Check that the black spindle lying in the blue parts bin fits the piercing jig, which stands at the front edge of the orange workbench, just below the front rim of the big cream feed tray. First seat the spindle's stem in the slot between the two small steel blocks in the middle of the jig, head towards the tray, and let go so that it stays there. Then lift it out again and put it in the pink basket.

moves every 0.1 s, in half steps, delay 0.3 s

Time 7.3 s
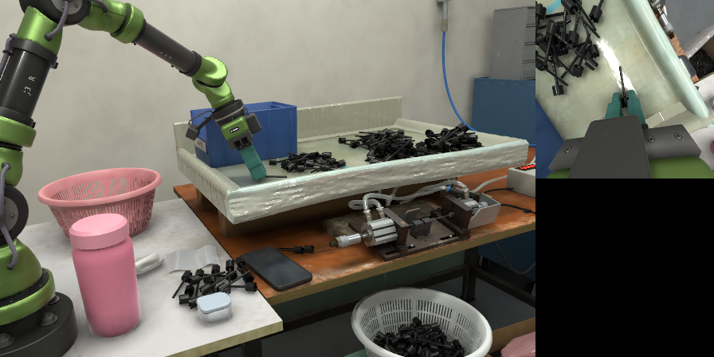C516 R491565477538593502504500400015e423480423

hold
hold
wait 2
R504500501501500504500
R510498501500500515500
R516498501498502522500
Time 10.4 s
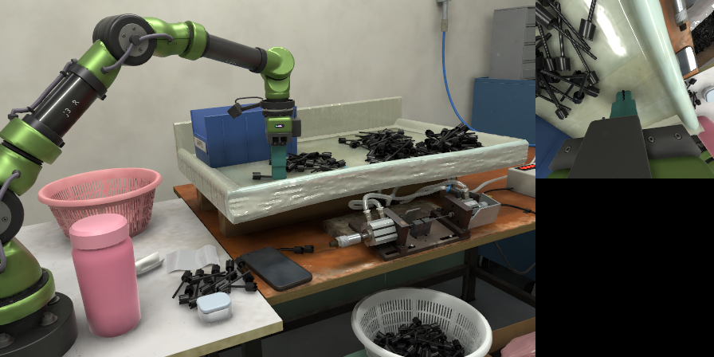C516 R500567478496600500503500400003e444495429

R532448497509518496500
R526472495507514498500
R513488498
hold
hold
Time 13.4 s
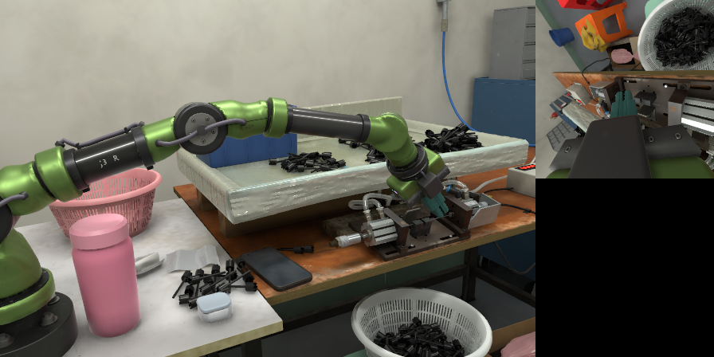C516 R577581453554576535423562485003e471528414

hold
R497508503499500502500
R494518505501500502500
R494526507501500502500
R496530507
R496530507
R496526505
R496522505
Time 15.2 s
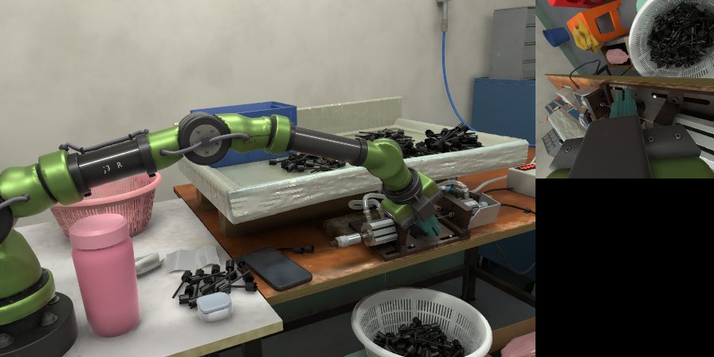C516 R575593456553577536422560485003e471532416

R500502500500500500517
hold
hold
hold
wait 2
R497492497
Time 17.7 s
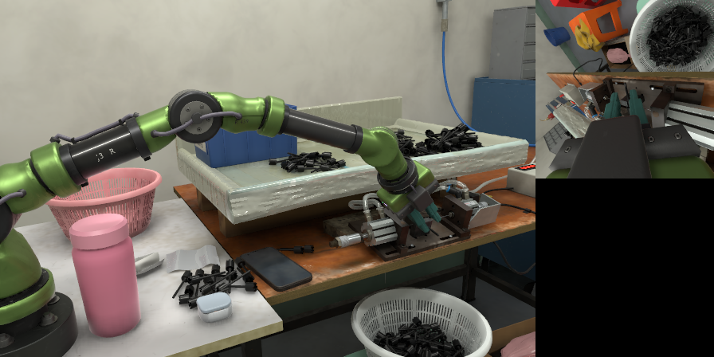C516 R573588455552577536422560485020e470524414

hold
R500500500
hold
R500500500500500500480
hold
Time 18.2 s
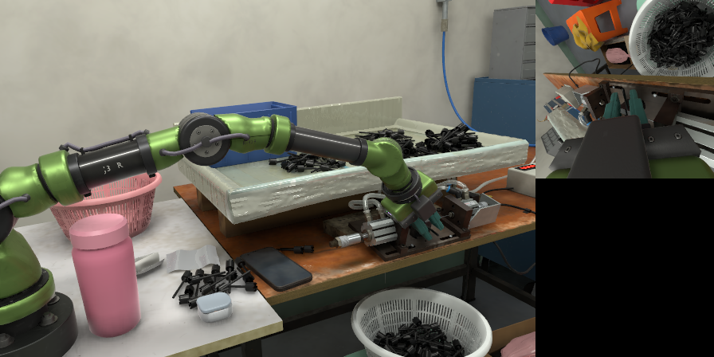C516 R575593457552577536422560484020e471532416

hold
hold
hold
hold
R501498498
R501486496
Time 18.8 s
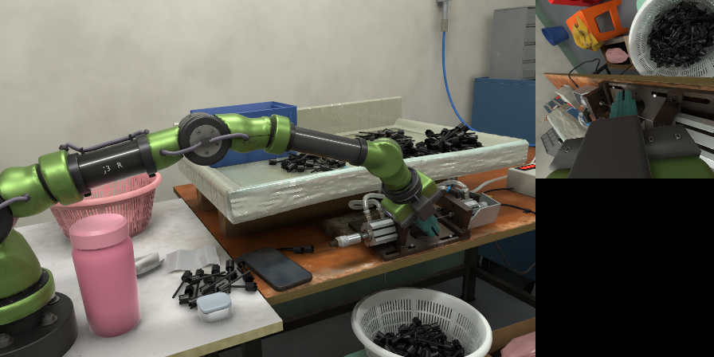C516 R575593457552577536422560484003e471532416

R500472492
R496458486
R489442480
R479418473498498499500
R468402468498494499500
R448398479497484497500
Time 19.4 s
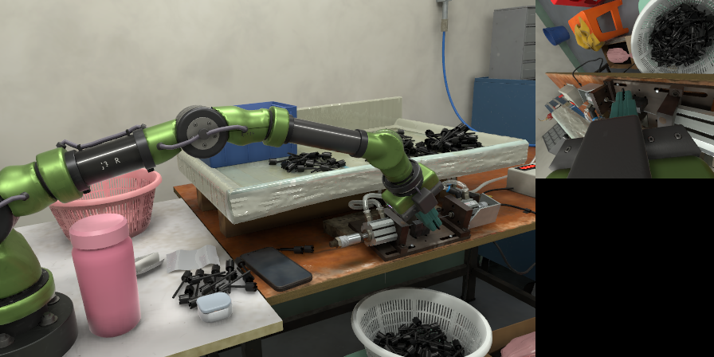C516 R574587455552577536422561484003e471528415

R426406497493472496500
R410420516488462492500
R401436526486454492500e435422486
R397446533488452492500e433434495
R394452536488454492500
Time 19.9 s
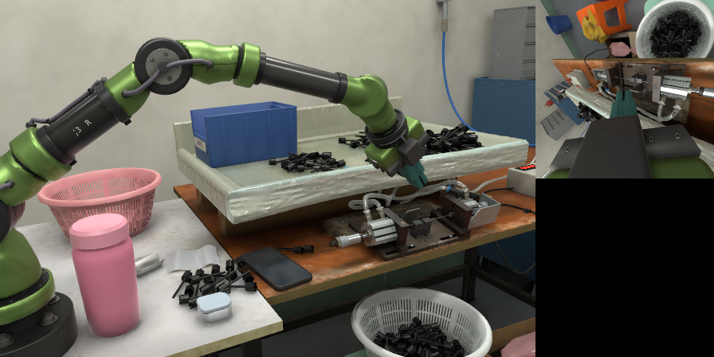C516 R563562450550577540426562474003e460502408

R388458541488454492500
R383466543488454492500
R380478547488458492500
R377488550490462493500
R379496552491464495500
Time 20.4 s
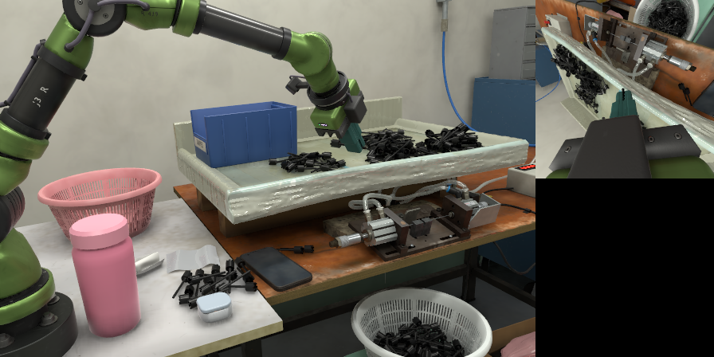C516 R534547459539578550451563440003e441484405

R379504552491468495500
R378506554491470495500
R381506553491470495500
R381506551491470495500
R379508550493470494500
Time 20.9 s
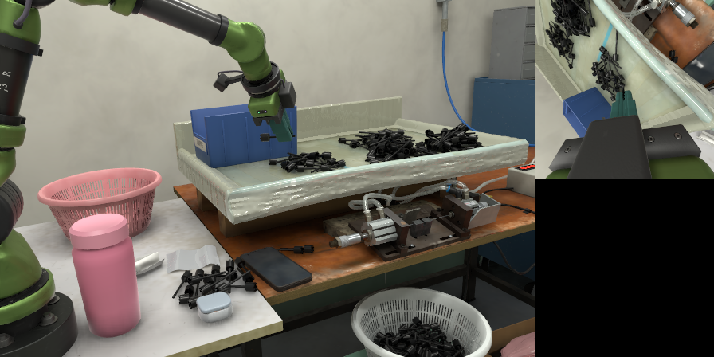C516 R501544472526580553479559422003e423475403

R381506551493470494500
R381506551491470495500
R382506549491470495500
R382506549493470494500
R382506549493472494500
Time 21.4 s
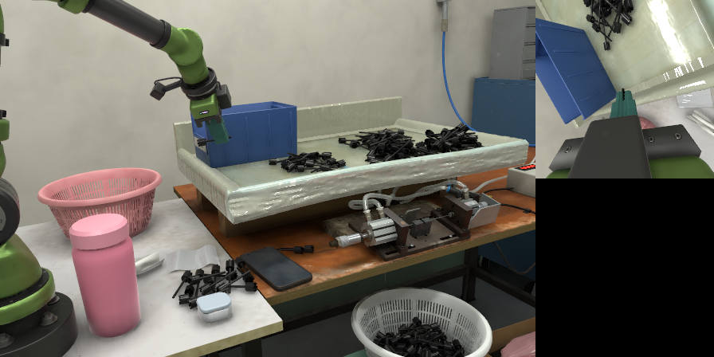C516 R469546486516583553506553415003e410471402

R381508551491472495500
R384514550491472495500
R386524548493474496500
R388534549495476496500
R391542547497480497500
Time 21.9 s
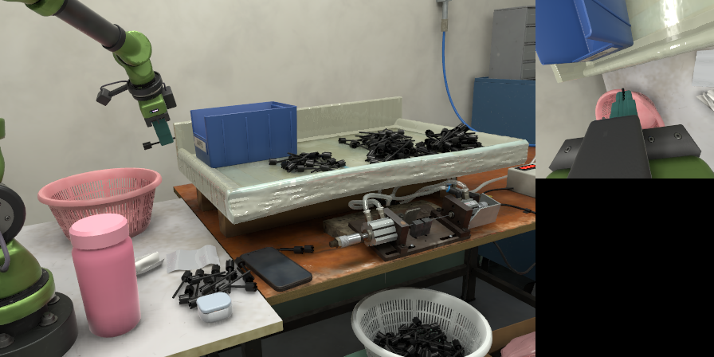C516 R436548500507587549532545417003e405471404

R400546542497482497500e514516554
R415546536497486497500
R438536526499490498500
R460524517500494500500
R481512507500496500500
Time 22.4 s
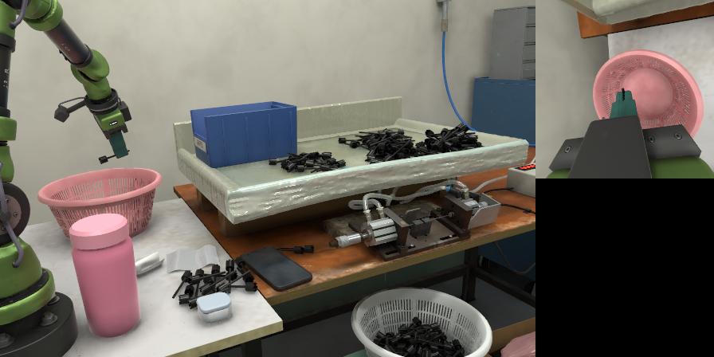C516 R406558513500589545551538423003e408474416

R493504502
R500500500
hold
hold
hold
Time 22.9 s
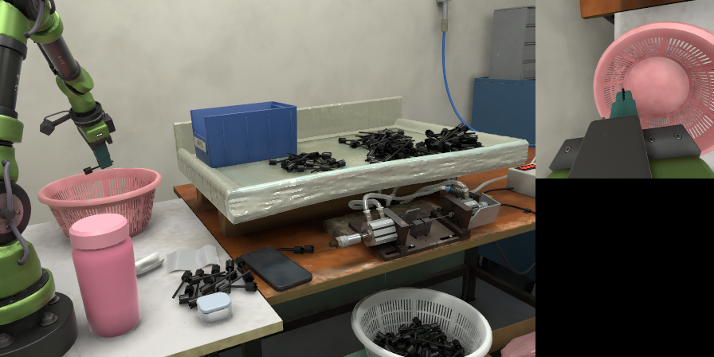C516 R396564517499590544556537426003e408477423

R502518501
R503540503500502500500
R505564506
R504582507499502502500
R504592509
R502592509
R500576506
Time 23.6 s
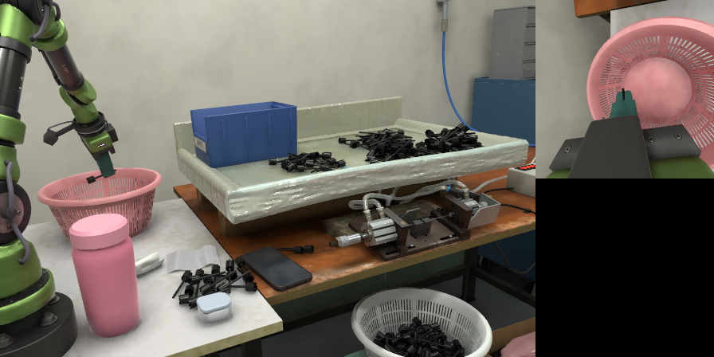C516 R397572518499590544555537425003e408479428

R499556504
R499540502
R500526500
R500512500
hold
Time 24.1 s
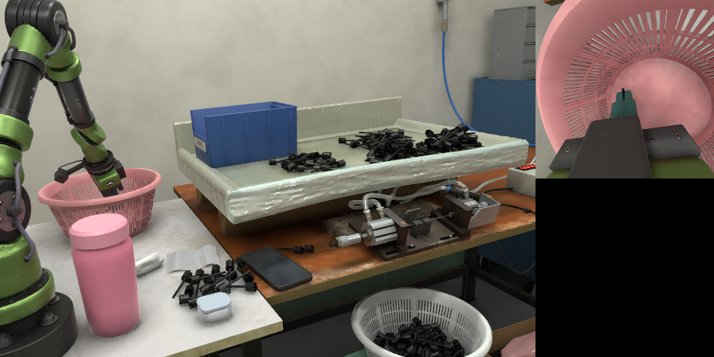C516 R397594520499590544554537425003e407487441

R500500500
hold
R500500500500500500527
hold
hold
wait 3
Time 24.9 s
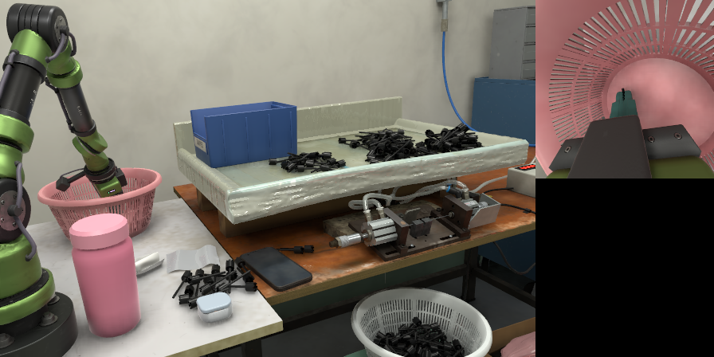C516 R397597520499590544554537425003e406488443

R501498498
R500486492
R500468485
R500446479
R500430477
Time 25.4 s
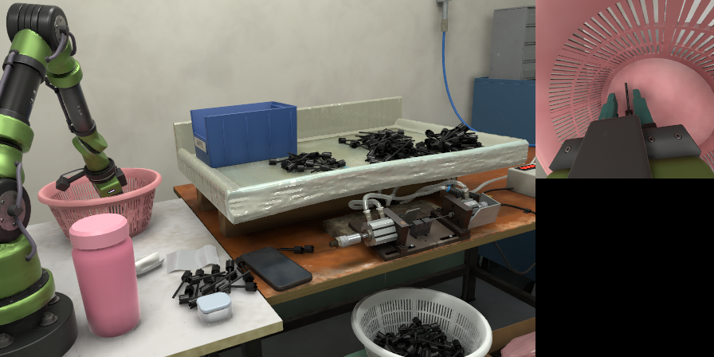C516 R397596519499590544554537425030e406487442

R501418482
R500410485
R501406490e506474442
R500408492
R500414492
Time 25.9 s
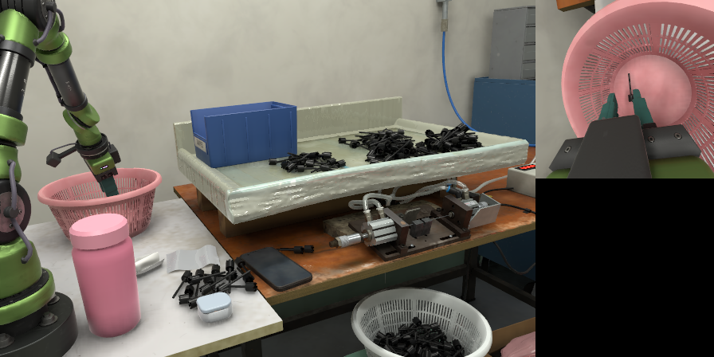C516 R397579514499590544554537425030e408480430

R500422494
R499440496
R499460498
R501480498
hold
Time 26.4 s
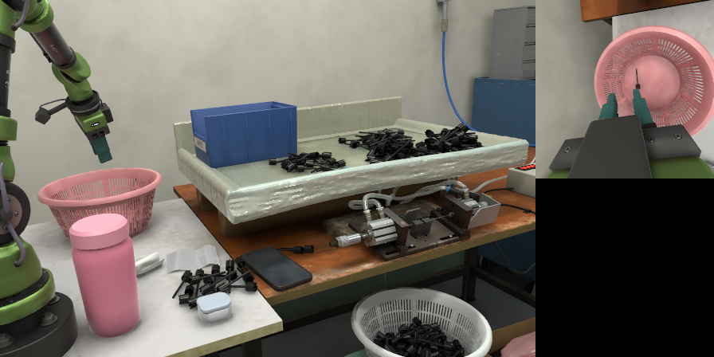C516 R397555512499590544554537425030e406474416

hold
hold
hold
hold
hold
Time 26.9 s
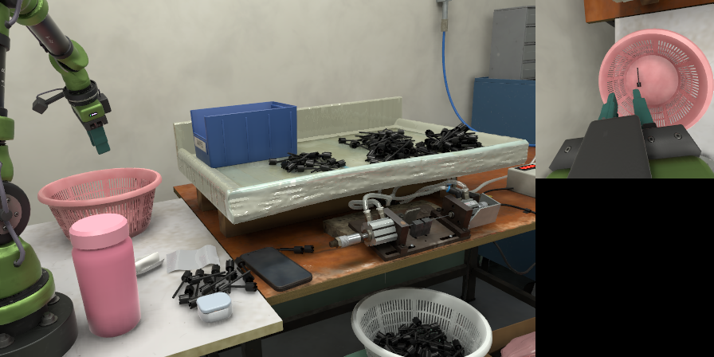C516 R397552512499590544554537425030e405473414

hold
hold
hold
hold
hold
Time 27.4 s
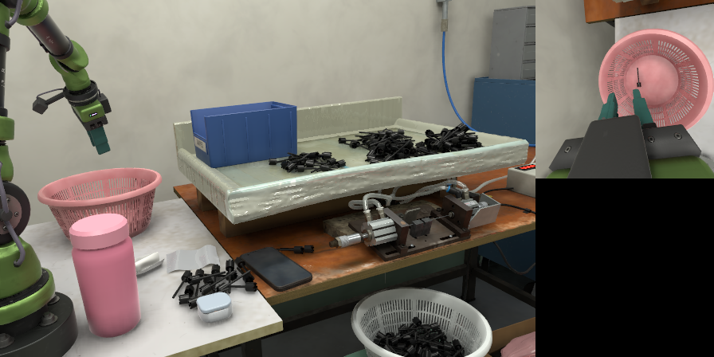C516 R397552512499590544554537425030e405473414

done
